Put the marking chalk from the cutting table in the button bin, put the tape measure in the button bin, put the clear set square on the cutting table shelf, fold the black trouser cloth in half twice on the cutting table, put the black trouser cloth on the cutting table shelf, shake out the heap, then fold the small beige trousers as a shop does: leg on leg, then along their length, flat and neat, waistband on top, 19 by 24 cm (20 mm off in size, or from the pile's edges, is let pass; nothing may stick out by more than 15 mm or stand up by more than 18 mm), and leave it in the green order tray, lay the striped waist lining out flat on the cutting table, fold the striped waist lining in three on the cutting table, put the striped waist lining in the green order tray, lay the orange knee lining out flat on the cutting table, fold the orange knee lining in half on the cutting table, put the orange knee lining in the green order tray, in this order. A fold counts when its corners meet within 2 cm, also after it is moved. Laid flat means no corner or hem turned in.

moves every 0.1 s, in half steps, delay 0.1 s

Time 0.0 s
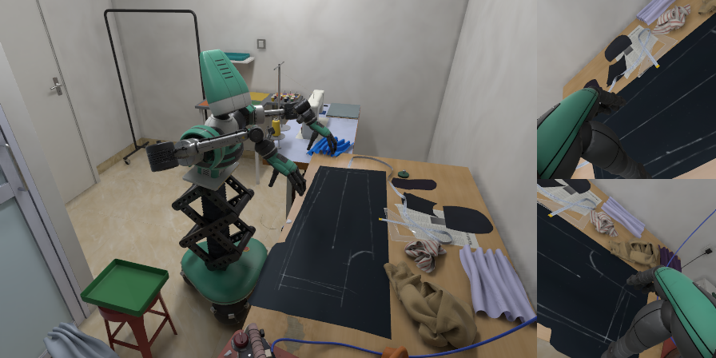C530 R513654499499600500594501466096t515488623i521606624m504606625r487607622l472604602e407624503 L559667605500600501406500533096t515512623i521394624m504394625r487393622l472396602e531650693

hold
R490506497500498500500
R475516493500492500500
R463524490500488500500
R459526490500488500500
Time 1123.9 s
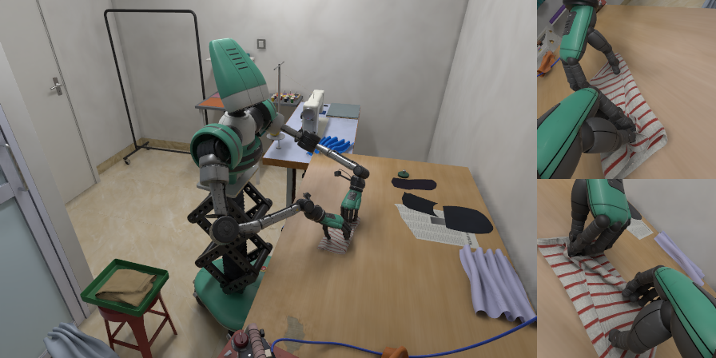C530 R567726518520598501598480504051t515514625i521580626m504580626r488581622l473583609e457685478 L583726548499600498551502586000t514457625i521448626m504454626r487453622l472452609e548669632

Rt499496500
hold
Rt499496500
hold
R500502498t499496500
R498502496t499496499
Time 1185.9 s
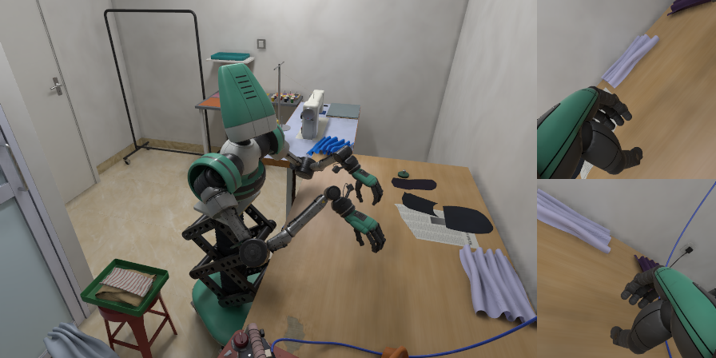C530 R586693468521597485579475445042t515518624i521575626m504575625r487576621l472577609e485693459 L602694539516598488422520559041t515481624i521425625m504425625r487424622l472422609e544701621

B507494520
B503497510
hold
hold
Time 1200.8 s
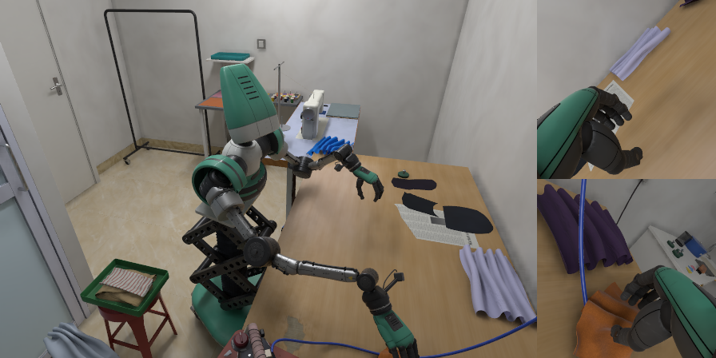C530 R584716381509598485548483414038t515521625i521573626m504574626r487574621l473575609e492681447 L604694543517598488419520555041t515481624i521425625m504425625r487424622l472422609e542701623

R500524500
R500530500
R498530498
R498530500
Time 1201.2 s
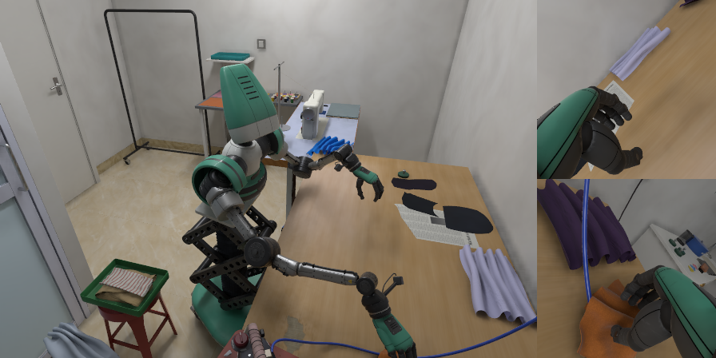C530 R584719381508598485548483414038t515521625i521573626m504574626r487574621l473575609e492682448 L604694543517598488419520555041t515481624i521425625m504425625r487424622l472422609e542701623

R500526500
R500516500
R500506500
hold
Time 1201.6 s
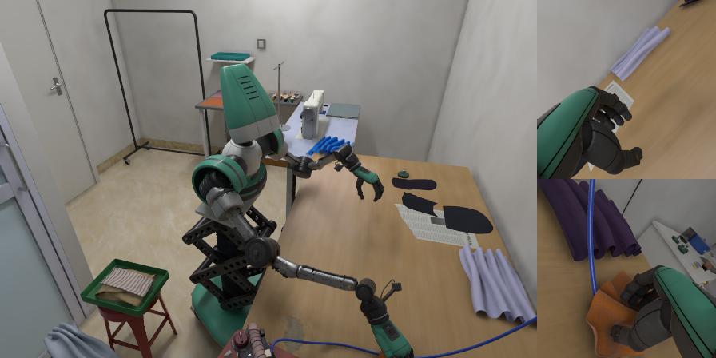C530 R584726381508598485548483414038t515521625i521573626m504574626r487574621l473575609e492683449 L604694543517598488419520555041t515481624i521425625m504425625r487424622l472422609e542701623

hold
Rt500501500i500499500m500499500
Rt500505500i500495500m500494500r500495500l500495500
hold
Rt500505500i500494500m500494500
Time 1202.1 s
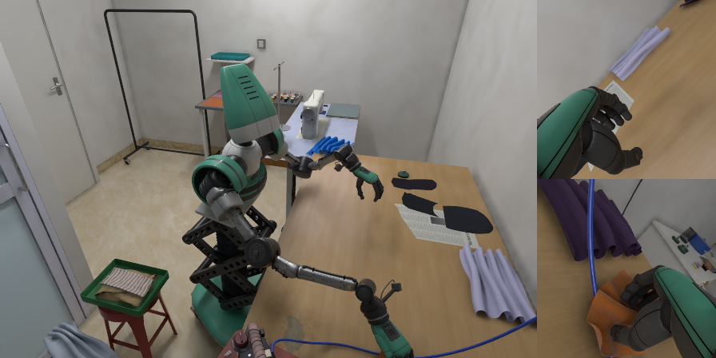C530 R584726381508598485548483414037t515521625i521573626m504573626r487574621l473575609e492683449 L604694543517598488419520555041t515481624i521425625m504425625r487424622l472422609e542701623

Rt500505500i500494500m500494500r500495500l500495500
Rt500505500i500494500m500494500l500495500
Rt500505500i500494500m500494500r500495500l500495500
Rt500505500i500494500m500494500r500495500l500495500
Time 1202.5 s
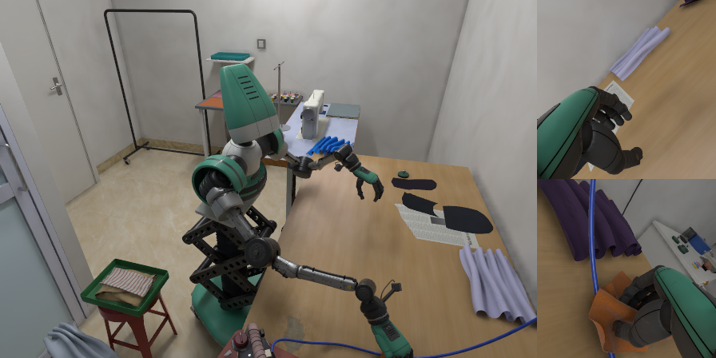C530 R584726381508598485548483414021t515528625i521564626m504564626r487567621l472568609e492683449 L604694543517598488419520555041t515481624i521425625m504425625r487424622l472422609e542701623

Rt500505500i500494500m500494500r500495500l500495500
R500500500t500505500i500494500m500494500r500495500l500495500
Rt500505500i500494500m500494500r500495500l500494500
Rt500505500i500494500m500494500r500495500l500495500
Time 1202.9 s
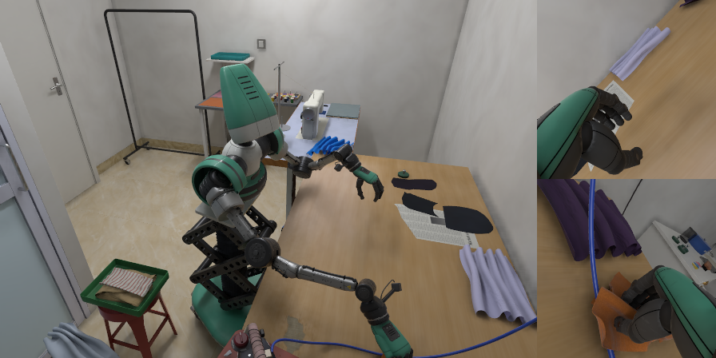C530 R584726381508598485548483414010t515533625i521558626m504558626r487562621l472562609e492683449 L604694543517598488419520555041t515481624i521425625m504425625r487424622l472422609e542701623

Rt500505499i500493499m500494499r500495500l500494500
Rt500506500i500493499m500494500r500495500l500494500
Rm500494499r500495500l500494500
Rt500507498m500497498r500493500l501494500
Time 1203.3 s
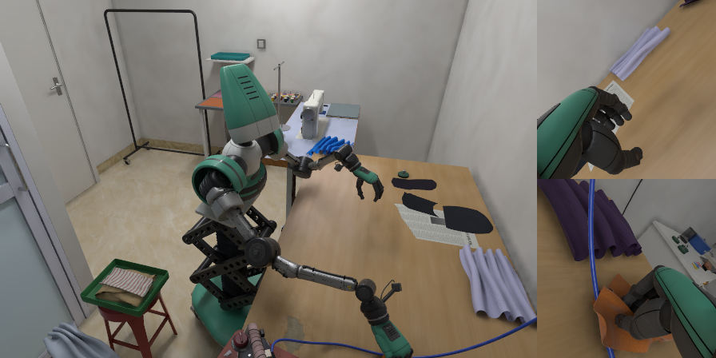C530 R584726381508598485548483414000t515537625i521552626m504551626r487556622l472556609e492683449 L604694543517598488419520555041t515481624i521425625m504425625r487424622l472422609e542701623

Rt501517494i499490496m500494496r500494500
Rt502526490i498487495m501491496
Rt503528489i498486494m501490496
hold
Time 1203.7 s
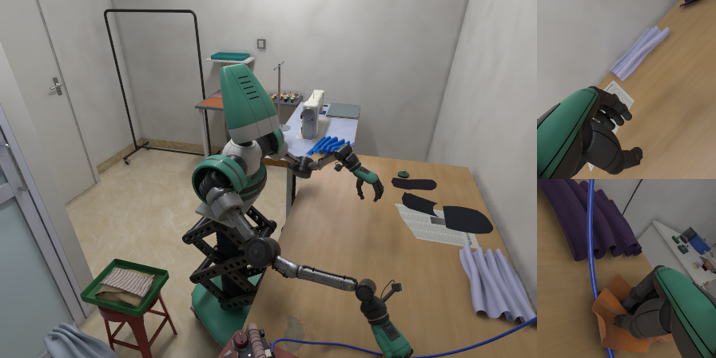C530 R584726381508598485548483414000t515536626i522549625m503551626r487548622l473549610e492683449 L604694543517598488419520555041t515481624i521425625m504425625r487424622l472422609e542701623

hold
R500500498t502528489
hold
R502502500
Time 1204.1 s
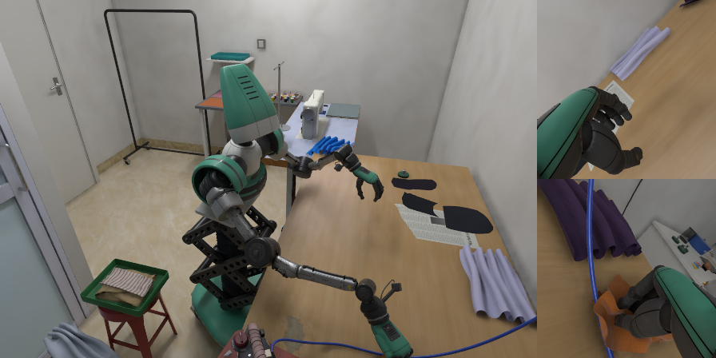C530 R584726381508598485548483414000t515536626i525549625m503550627r487547622l473549609e492683449 L604694543517598488419520555041t515481624i521425625m504425625r487424622l472422609e542701623

hold
R500500498
R500498498
hold
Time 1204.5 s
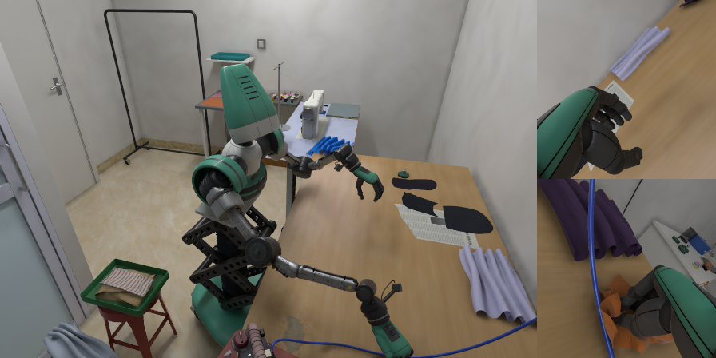C530 R584726381508598485548483414000t514538625i524548625m503550627r487547622l473549609e493683449 L604694543517598488419520555041t515481624i521425625m504425625r487424622l472422609e542701623

R502500500
hold
hold
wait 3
R496488498
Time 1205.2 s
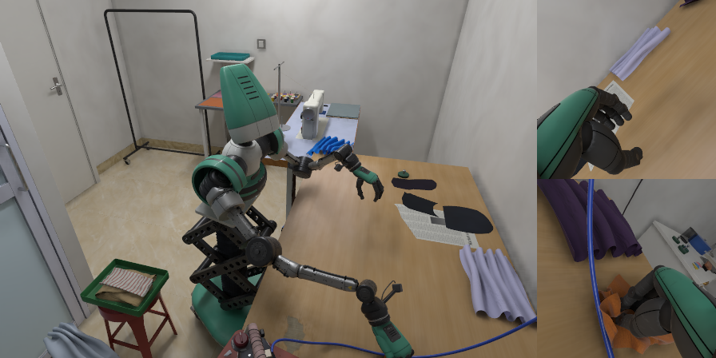C530 R585726380508598485548483414000t514538625i524548625m503550627r487547622l473549609e493682449 L604694543517598488419520555041t515481624i521425625m504425625r487424622l472422609e542701623

R494474497
R492458497
R490446497
R487442495
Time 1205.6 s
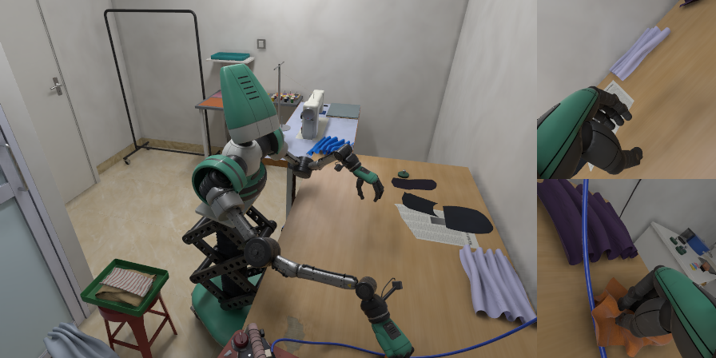C530 R584721380509598485548483414000t514538625i524548625m503550627r487547622l473549609e492682448 L604694543517598488419520555041t515481624i521425625m504425625r487424622l472422609e542701623

R487444495
R490454497
R492466497
hold
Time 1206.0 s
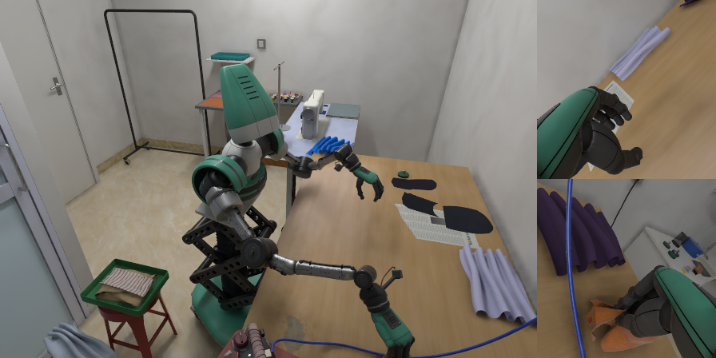C530 R581710379509598485548482414000t514538625i524548625m503550627r487547622l473549609e489680445 L604694543517598488419520555041t515481624i521425625m504425625r487424622l472422609e542701623

R500494500
hold
hold
hold
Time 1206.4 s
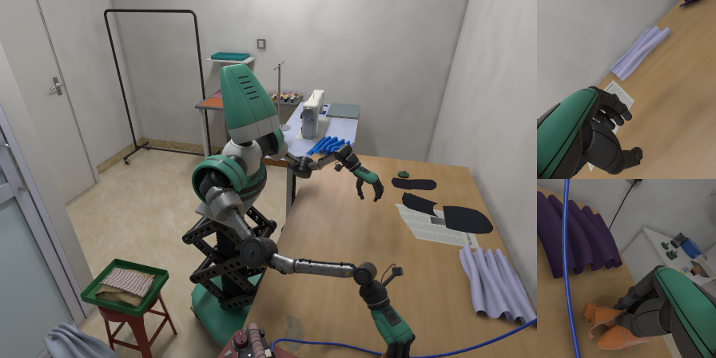C530 R581708379508598485548483414000t514538625i524548625m503550627r487547622l473549609e489680445 L604694543517598488419520555041t515481624i521425625m504425625r487424622l472422609e542701623

hold
hold
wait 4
R498492500 L498492500
R498474500e503480508 L498474500e496480498
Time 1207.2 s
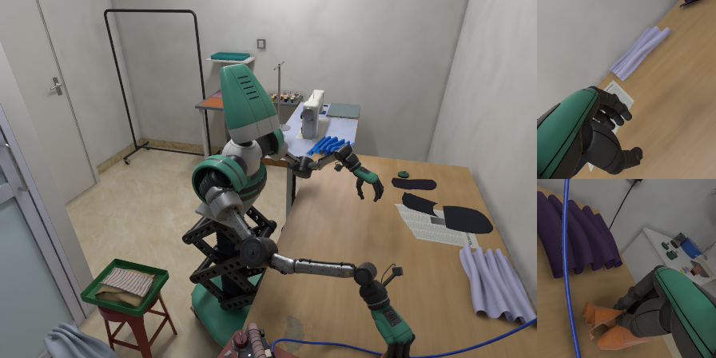C530 R581708379508598485548483414000t514538625i524548625m503550627r487547622l473549609e489680445 L604694543517598488419520555041t515481624i521425625m504425625r487424622l472422609e542701623

R498454500500500498500e508460517 L498456500500500498500e492460497
R498440500e510444523 L498444502e490448497
R496448500e510446523 L496450502e492450497
R500458500e510446519 L500458500e492454497
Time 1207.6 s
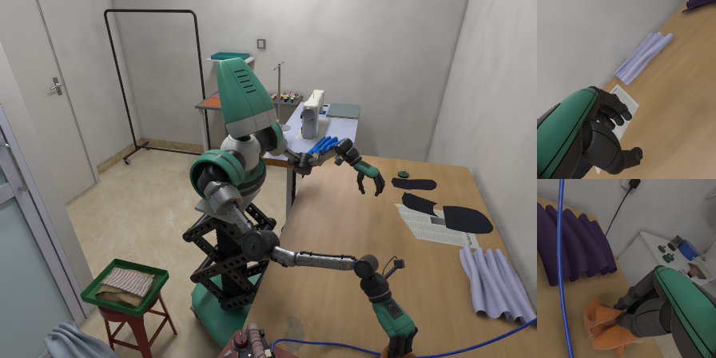C530 R581699379509598485548482414000t514538625i524548625m503550627r487547622l473549609e491673448 L603686543518598488419521555041t515481624i521425625m504425625r487424622l472422609e541694622

R502466500e508448517 L502464498e490456497
R502472500e508448519 L502470500e488458499
R500482500500500502500e508450519 L500480500500500502500e484464500
R498496502e507474513 L500496500
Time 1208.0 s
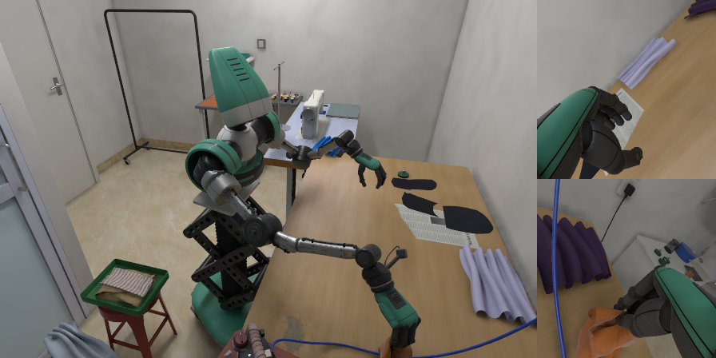C530 R581691379509598485548482414000t514538625i524548625m503550627r487547622l473549609e493661452 L604677543518598488419521555041t515481624i521425625m504425625r487424622l472422609e539684622

hold
hold
hold
R500496498
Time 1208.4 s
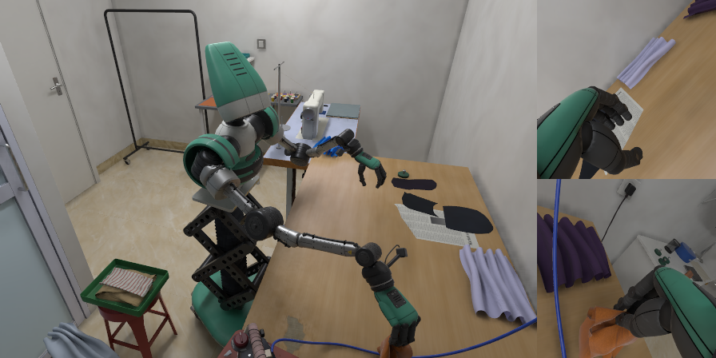C530 R581691379508599485548483414000t514538625i524548625m503550627r487547622l473549609e494658454 L604677543516598489419520555041t515481624i521425625m504425625r487424622l472422609e538682622

hold
R498494500
R492480499498498498500 L498496498496498500500
R486462497494494497500 L499496494490496503500
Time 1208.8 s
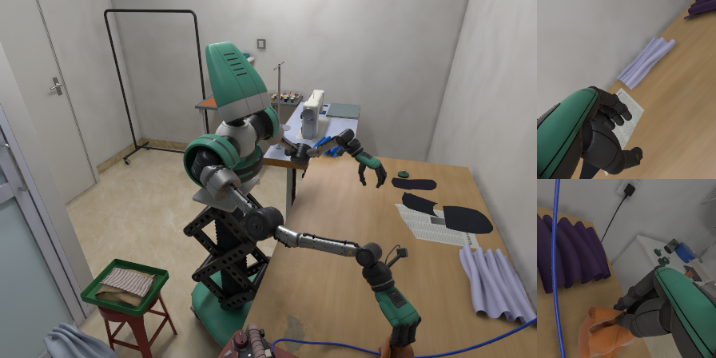C530 R581690379508599485548483414000t514538625i524548625m503550627r487547622l473549609e494658453 L604677543517598489419520555041t515481624i521425625m504425625r487424622l472422609e538682622

R475440495491490493500 L497496490487492507500
R469424493489488491500 L497496486483490510500
R467416493489486491500 L497496486481490508500
R467414493489486493500 L497496486479490508500
